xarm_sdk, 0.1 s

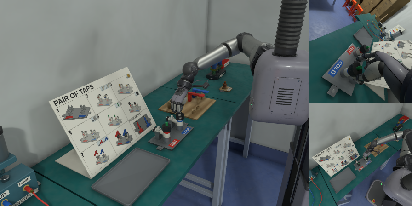R 392 -167 82, 1 1 -100, 41 91 1, 12, tips 0 22 105, 27 55 106, 6 37 58, -8 36 51. Base. Camera 228 861 639, 23 -87 -43, -97 -25 -3
arm.set_servo_cartesian([392.2, -166.9, 81.6, 179.2, 0.2, 156.0])
arm.set_gripper_position(123)
arm.move_thumb(-0.3, 22.2, 104.8)
arm.move_index(27.3, 55.3, 106.0)
arm.move_middle(5.7, 37.5, 58.2)
arm.move_ring(-8.3, 35.6, 51.3)
base.move(0.0, 0.0, 0.0)

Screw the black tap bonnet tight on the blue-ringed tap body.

arm.set_servo_cartesian([392.1, -167.3, 81.6, 179.2, 0.3, 156.0])
arm.set_gripper_position(0)
arm.move_thumb(10.7, 27.2, 102.8)
arm.move_index(18.2, 48.3, 103.0)
arm.move_middle(5.7, 37.5, 58.3)
arm.move_ring(-8.3, 35.6, 51.4)
base.move(-0.1, -0.1, 0.0)
